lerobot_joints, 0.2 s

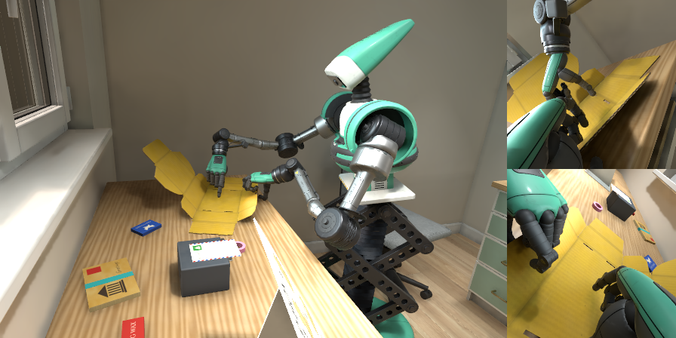R joints 59 22 -41 76 75 -84 -56, 558 -57 27, 0 -1 -100, 0 100 -1, 56, tips 14 -1 124, 15 96 126, 6 44 73, -9 40 65, -22 39 58. L joints 35 29 -67 127 -13 -73 58, 430 -40 17, 34 -13 -93, -88 31 -36, 29, tips 16 -16 107, 16 -77 107, 6 -44 74, -9 -41 66, -21 -39 59. Torso joints 196. Base. Camera 408 1104 495, 2 -95 -31, -100 -3 5
{"right_j1.pos": 59.1, "right_j2.pos": 21.6, "right_j3.pos": -41.0, "right_j4.pos": 76.4, "right_j5.pos": 74.8, "right_j6.pos": -84.4, "right_j7.pos": -55.8, "right_grip.pos": 58, "right_thumb_x.pos": 14.4, "right_thumb_y.pos": -0.8, "right_thumb_z.pos": 124.5, "right_index_x.pos": 14.6, "right_index_y.pos": 95.7, "right_index_z.pos": 125.6, "right_middle_x.pos": 6.0, "right_middle_y.pos": 43.9, "right_middle_z.pos": 72.9, "right_ring_x.pos": -9.5, "right_ring_y.pos": 40.0, "right_ring_z.pos": 64.9, "right_little_x.pos": -21.6, "right_little_y.pos": 39.5, "right_little_z.pos": 58.3, "left_j1.pos": 35.4, "left_j2.pos": 29.2, "left_j3.pos": -66.7, "left_j4.pos": 126.8, "left_j5.pos": -12.8, "left_j6.pos": -72.7, "left_j7.pos": 57.8, "left_grip.pos": 30, "left_thumb_x.pos": 16.2, "left_thumb_y.pos": -16.3, "left_thumb_z.pos": 107.0, "left_index_x.pos": 16.2, "left_index_y.pos": -76.9, "left_index_z.pos": 107.5, "left_middle_x.pos": 6.2, "left_middle_y.pos": -43.6, "left_middle_z.pos": 74.3, "left_ring_x.pos": -9.5, "left_ring_y.pos": -40.6, "left_ring_z.pos": 66.4, "left_little_x.pos": -21.3, "left_little_y.pos": -39.3, "left_little_z.pos": 59.4, "t1.pos": 196.3, "forward.pos": 0.0, "left.pos": 0.0, "turn_left.pos": 0.0}

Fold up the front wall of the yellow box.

{"right_j1.pos": 57.7, "right_j2.pos": 26.4, "right_j3.pos": -38.3, "right_j4.pos": 77.1, "right_j5.pos": 77.8, "right_j6.pos": -86.6, "right_j7.pos": -59.9, "right_grip.pos": 59, "right_thumb_x.pos": 15.3, "right_thumb_y.pos": -2.6, "right_thumb_z.pos": 124.5, "right_index_x.pos": 14.7, "right_index_y.pos": 95.3, "right_index_z.pos": 125.7, "right_middle_x.pos": 6.1, "right_middle_y.pos": 43.9, "right_middle_z.pos": 73.0, "right_ring_x.pos": -10.5, "right_ring_y.pos": 40.0, "right_ring_z.pos": 65.9, "right_little_x.pos": -21.6, "right_little_y.pos": 39.5, "right_little_z.pos": 59.3, "left_j1.pos": 37.2, "left_j2.pos": 28.9, "left_j3.pos": -66.7, "left_j4.pos": 123.6, "left_j5.pos": -11.5, "left_j6.pos": -70.3, "left_j7.pos": 58.5, "left_grip.pos": 30, "left_thumb_x.pos": 16.2, "left_thumb_y.pos": -16.3, "left_thumb_z.pos": 107.0, "left_index_x.pos": 16.2, "left_index_y.pos": -77.0, "left_index_z.pos": 107.5, "left_middle_x.pos": 6.2, "left_middle_y.pos": -43.2, "left_middle_z.pos": 74.4, "left_ring_x.pos": -9.5, "left_ring_y.pos": -40.6, "left_ring_z.pos": 66.5, "left_little_x.pos": -21.6, "left_little_y.pos": -38.6, "left_little_z.pos": 60.0, "t1.pos": 196.3, "forward.pos": 0.1, "left.pos": 0.0, "turn_left.pos": 0.0}
